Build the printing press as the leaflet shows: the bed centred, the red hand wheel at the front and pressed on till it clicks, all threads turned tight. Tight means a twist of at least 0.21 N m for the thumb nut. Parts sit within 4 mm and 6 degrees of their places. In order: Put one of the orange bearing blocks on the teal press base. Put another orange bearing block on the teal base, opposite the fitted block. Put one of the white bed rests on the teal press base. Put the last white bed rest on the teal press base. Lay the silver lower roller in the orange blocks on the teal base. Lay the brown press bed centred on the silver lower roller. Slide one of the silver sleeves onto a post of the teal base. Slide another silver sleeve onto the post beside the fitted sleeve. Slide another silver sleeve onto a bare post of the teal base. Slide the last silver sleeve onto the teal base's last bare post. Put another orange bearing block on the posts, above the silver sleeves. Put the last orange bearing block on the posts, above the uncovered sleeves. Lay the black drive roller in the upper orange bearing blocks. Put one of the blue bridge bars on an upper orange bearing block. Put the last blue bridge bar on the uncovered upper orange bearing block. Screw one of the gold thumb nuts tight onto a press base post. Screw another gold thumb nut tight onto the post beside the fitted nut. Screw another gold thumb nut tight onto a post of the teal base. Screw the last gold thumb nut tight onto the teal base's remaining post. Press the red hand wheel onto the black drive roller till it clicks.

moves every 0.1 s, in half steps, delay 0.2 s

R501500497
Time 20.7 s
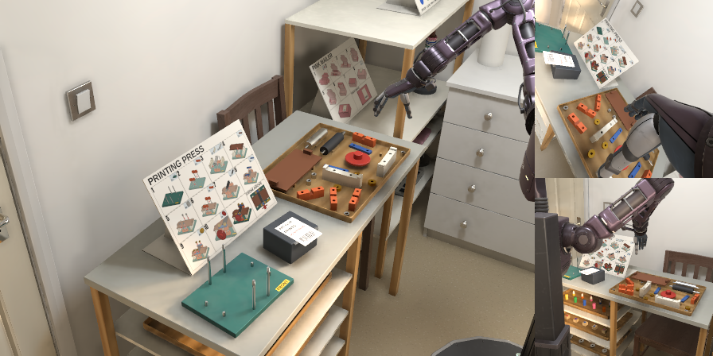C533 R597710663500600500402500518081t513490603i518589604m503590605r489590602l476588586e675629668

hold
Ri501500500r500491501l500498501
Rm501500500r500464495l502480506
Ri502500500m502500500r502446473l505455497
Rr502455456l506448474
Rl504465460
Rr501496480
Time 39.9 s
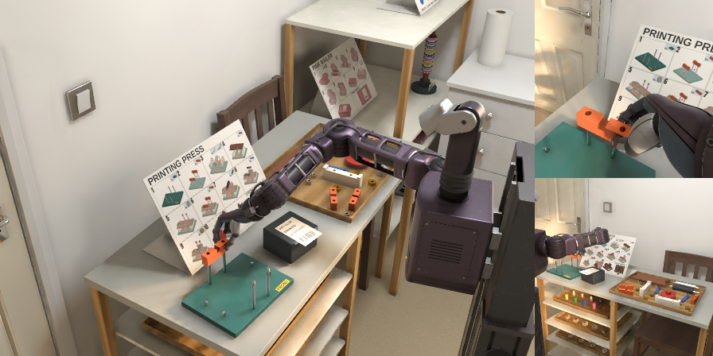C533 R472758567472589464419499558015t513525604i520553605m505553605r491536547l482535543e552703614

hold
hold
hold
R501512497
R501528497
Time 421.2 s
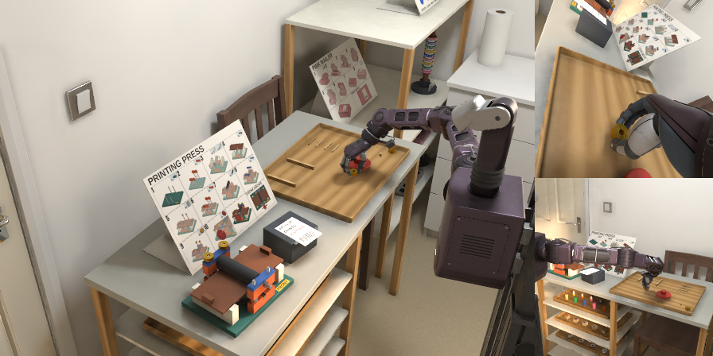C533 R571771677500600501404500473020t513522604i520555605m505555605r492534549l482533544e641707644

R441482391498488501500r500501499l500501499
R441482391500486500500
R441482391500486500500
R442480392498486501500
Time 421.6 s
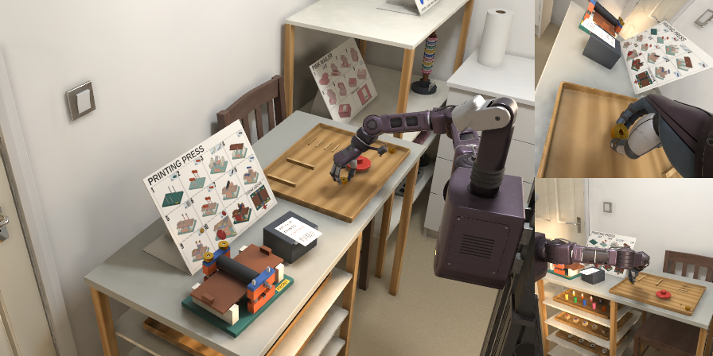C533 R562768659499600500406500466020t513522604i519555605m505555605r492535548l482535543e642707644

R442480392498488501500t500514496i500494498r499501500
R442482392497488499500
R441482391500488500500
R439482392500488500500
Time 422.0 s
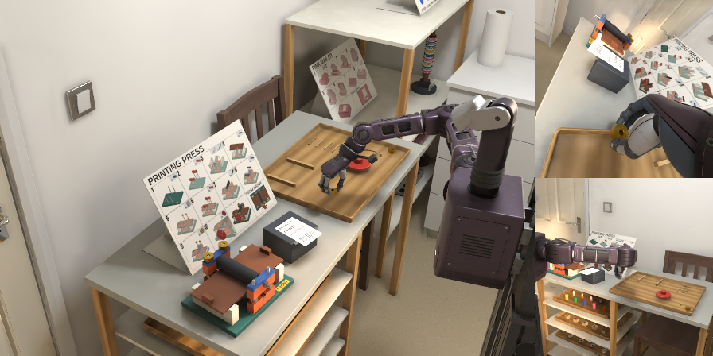C533 R551765639499600500409500458020t513522604i520555605m505555605r491535547l482535542e637706645

R442482392500486500500
R442482392498486501500e423490498
R442482392498488501500e418490492
R442482392500488500500e412488487
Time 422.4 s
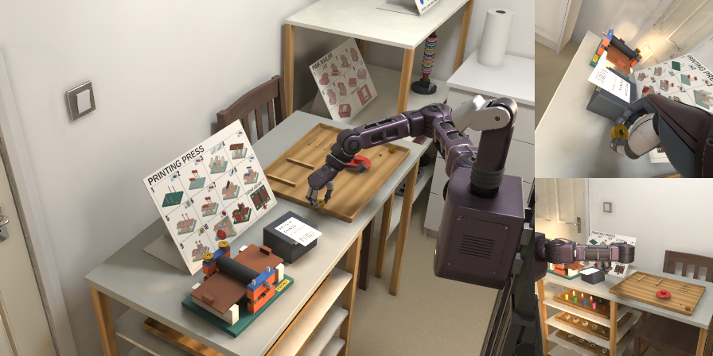C533 R540761618500600501413500451020t512522604i520554605m505555605r491536547l482535542e625706645

R444482391500488500500e411490482
R443480394500488500500e406486474
R442480392498488501500
R442482392498488501500
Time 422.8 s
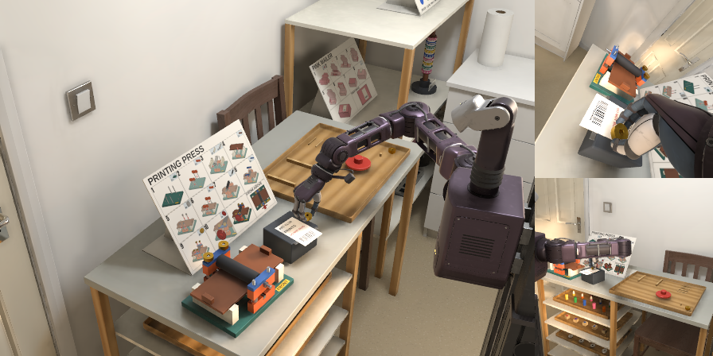C533 R528758595500600500418500443020t512522604i520554605m505555605r491536547l482535542e604703641

R444482391500486500500
R443482394500486500500
R443482394500488500500e410488438
R443482394498488501500e417486434
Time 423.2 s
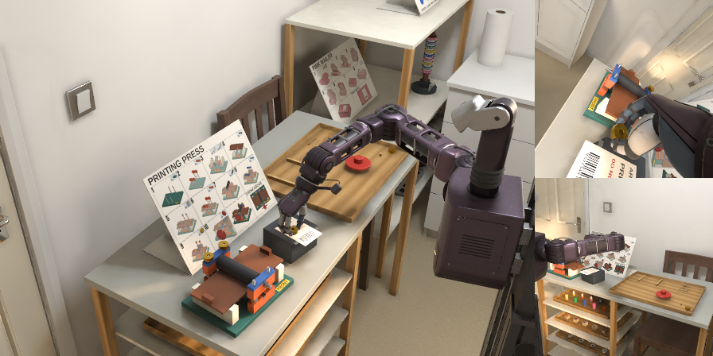C533 R518755577500600500422500437020t512522604i520554605m505555605r491536547l482535542e590702635

R445482393501488502500
R444480391501488502500
R443482394501488502500
R444484396498488501500
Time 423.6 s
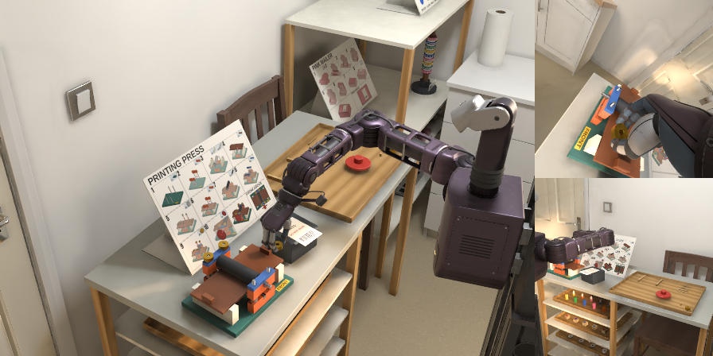C533 R508752557500600500428500431020t512522604i520554605m505555605r491536547l482535542e573700622

R450492404498488501500
R458502418501490502500e455508420
R471512443501494502500e470506441
R483514466
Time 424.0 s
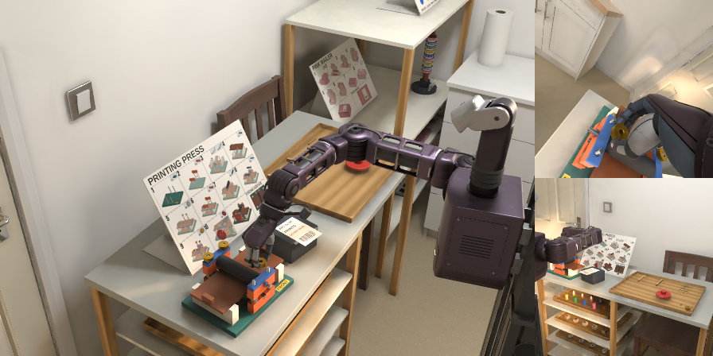C533 R497750538501600500434500425020t512522604i520554605m505555605r491536547l482535542e560701605

R493516485
Rt502514496i499495499
hold
hold
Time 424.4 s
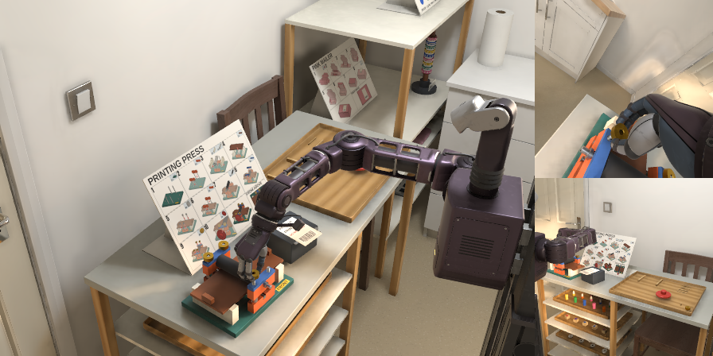C533 R494752532500600500435500424020t512522604i520554605m505555605r491536547l482535542e556702596

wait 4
R502500499
hold
hold
R502502499
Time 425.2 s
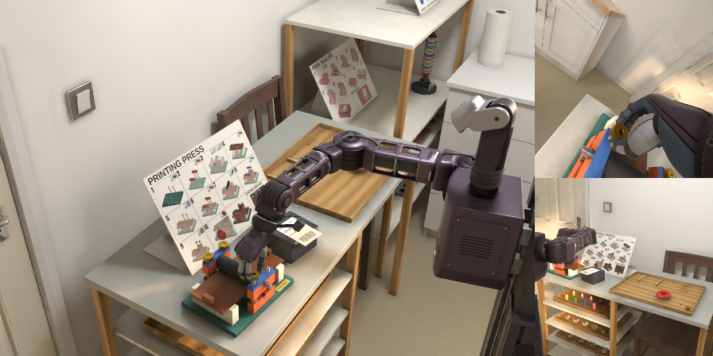C533 R494752532500600500435500424020t514523604i520555605m505555605r491536547l482535542e556703596

R501504502
R501506502
R500508500
R501512497t500514496
R501514497
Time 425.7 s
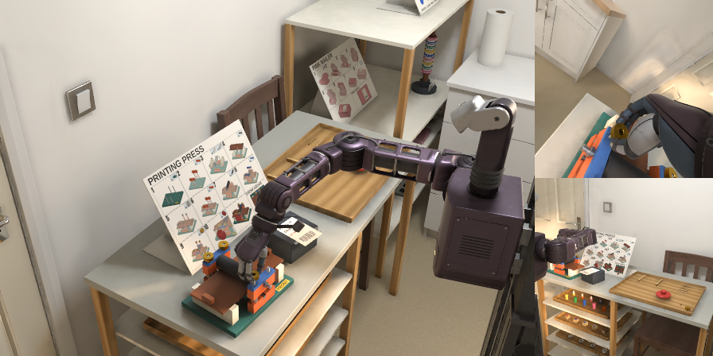C533 R494753532500600500435500424020t514523604i520555605m505555605r491536547l482535542e556703597

R502512499
R502510499
R502506499
hold
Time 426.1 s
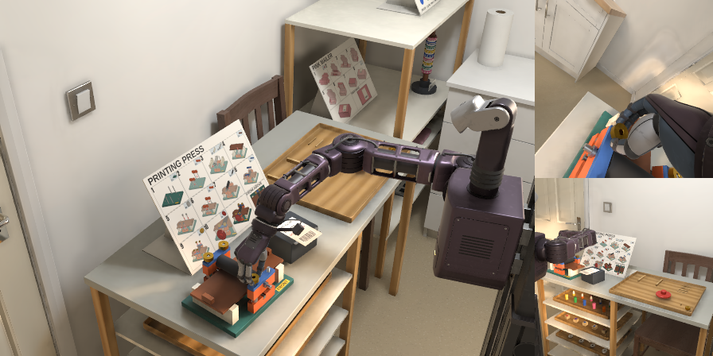C533 R494756532500600500435500424020t513523604i520555605m505555605r491536547l482535542e556705596

hold
hold
hold
R503502501501534497500t500521493i498491497m499488495l500500501
R503502501501570497500t501527489i498488496m499485493e499494503
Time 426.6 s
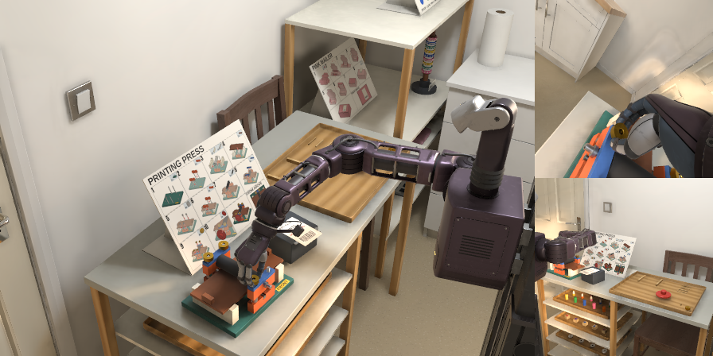C533 R494757532500600500435500424020t513523604i520555605m505556605r491536547l482535542e556705596

R502502499502598499500i498487496m499484493e495506492
R502502499500612500500t502527489i498486495m500483492
R500500500501602502500t501515495i499492498m500490496e485484457
R500500500501564502500t500501500i499500500m500499500
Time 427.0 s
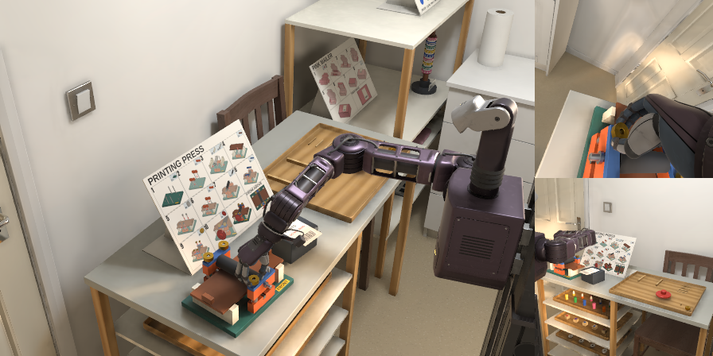C533 R494757532501600500408501460018t513524604i521555605m504556605r491536547l481535543e556704596

Rt500498500i499503500m499502500
hold
Ri500501500
hold
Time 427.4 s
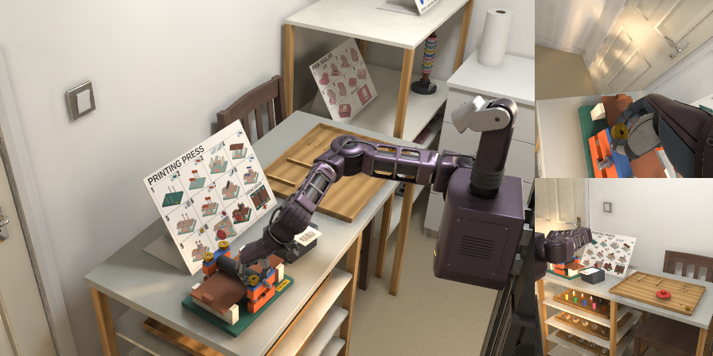C533 R494757532500600500400500497023t513522604i520557605m505557605r491536547l481535543e554703590

R497498507
R489498521500498500500
R485496514498496501500
R490498473499494503500t499503499
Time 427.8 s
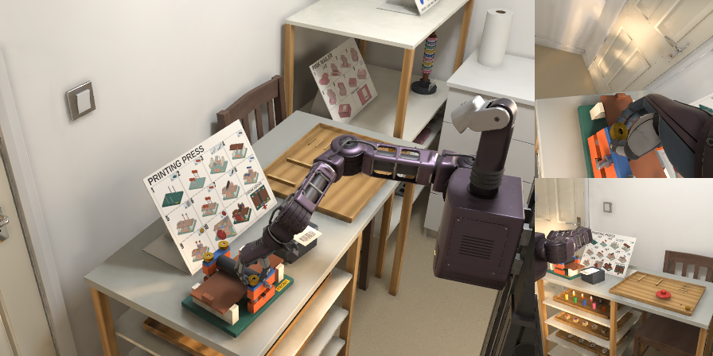C533 R494757533500600500400500497025t513520604i520558605m504558605r491536547l481535543e554703590

R507498446501494502500
R530500453500494500500t503505499e495494484
R535500492500496500500t506508499e506488517
R523500545500496500500t502503500r500500501l500500501
